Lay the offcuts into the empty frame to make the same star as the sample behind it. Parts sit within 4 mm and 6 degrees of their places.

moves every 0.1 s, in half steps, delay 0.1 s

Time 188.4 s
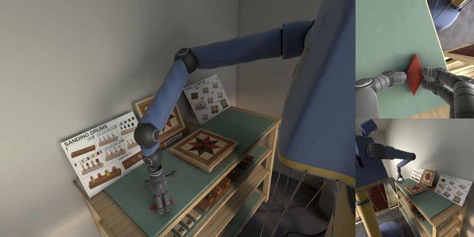C527 R464686410499600500534501406032t500471658i515525660m485525661e507553497

R509446511500496500500e502460520
R521432530500490500500e508444539
R535436557500484500500
R550456584500478498500i500496498
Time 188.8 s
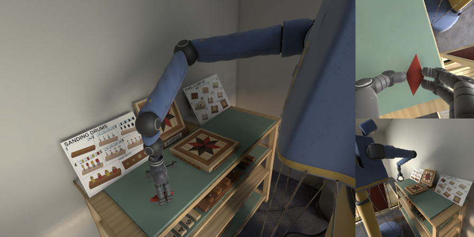C527 R467674414499600500538501408032t500471659i515524660m485525661e508545502

R561478601500474498500t500506497i500495498m500494498
R566492608500470498500t500507497e550470602
R566498608500470498500
R566498606502470498500
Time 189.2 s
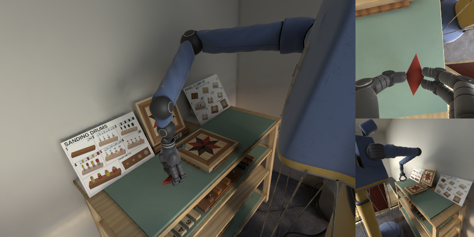C527 R479670435499600500556501417032t500471659i515524660m485525661e516537522

R566498604502470498500
R566498604502470498500e564476588
R566500606504470498500e564472581
R564498605506470495500e561472571
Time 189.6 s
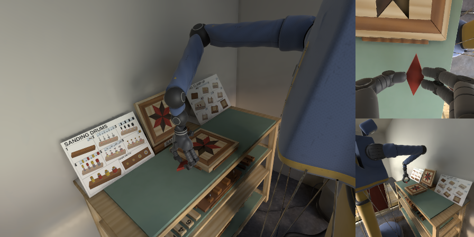C527 R493671458499600501573501431032t500471659i515524660m485525661e529532541

R564498605508472495500e562474567
R568502604509472493500e560480559
R563502601509472493500e557480553
R559510593507472493500e559492553
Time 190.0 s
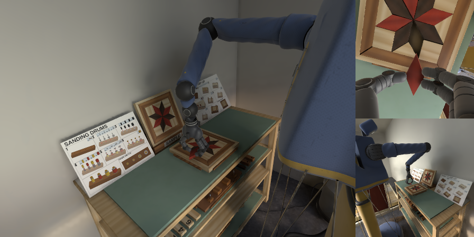C527 R507671481502600506586502449032t500471659i515524660m485525661e543527556

R549516578506478495500e563526554
R538520559504484498500e559544549
R523518536502490498500
R512514517502494498500
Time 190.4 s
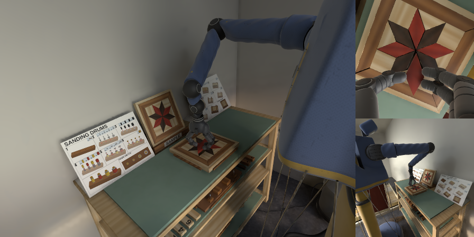C527 R516675497503600509592501462032t500471659i515524660m485525661e556529567

R504506502t500506498m500495498
R502502496t500505498i500496498m500496498
hold
hold
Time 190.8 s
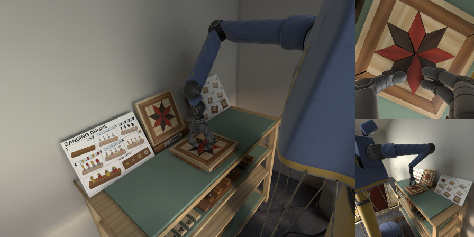C527 R517677498504599510593500463032t500471659i515524660m485525661e557531568

hold
R500502498
R500506498
R500510496500498500500
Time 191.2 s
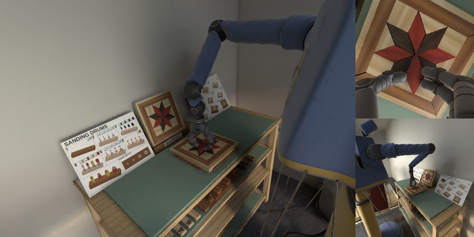C527 R517677498504599510593500463032t500471659i515524660m485525661e557531568

R500512496
R499508490
R497504486498500502500
R497502488494500503500
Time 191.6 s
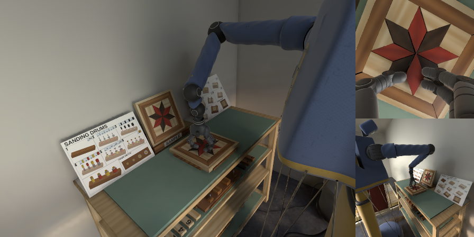C527 R517680497503599509593500464032t500471659i515524660m485525661e556534568

R500506496490500505500
R502506500488500505500
R502506500488500505500t500504498i500497498m500497499
Rt500501500i500499500m500499500
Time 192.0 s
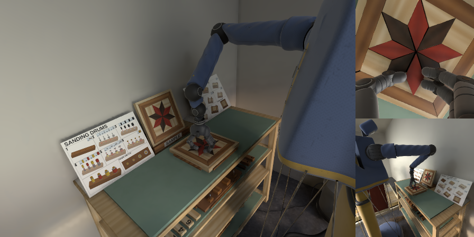C527 R516681497501600503593500464032t500471659i515524660m485525661e561536571

R500500496t500499500i500501500m500501500
Rt500498500i500502500m500502500
Rt500496500i500504500m500504500
Rt500498500i500504500m500505500
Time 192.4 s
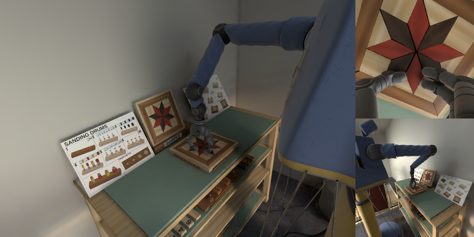C527 R516682496500600501593500464034t500469659i515526660m485526661e564537573

Ri500503500m500503499
hold
Rt500501499
hold
Rt500501500
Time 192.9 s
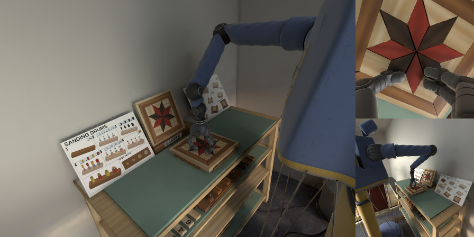C527 R516682497500600501593500464039t500468658i515529660m485530660e564537573

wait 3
R500486498
R502470500t500496500i500505500m500504500
R505448506t500492506i500513512m500512512
R507432515t500485516i500515516m500514516e532448519
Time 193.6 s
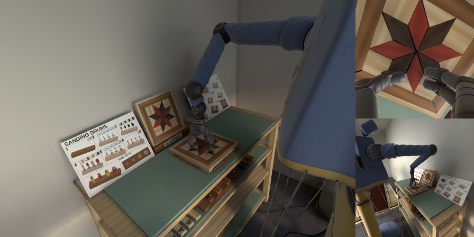C527 R516679497500600501593501464040t500468659i515530660m485531660e565535573

R513414531t500482516i500518515m500518515e549434526
R518404545i500511507m500512507e565430530
R523402552e582434537
R523400556t500497500e587434534
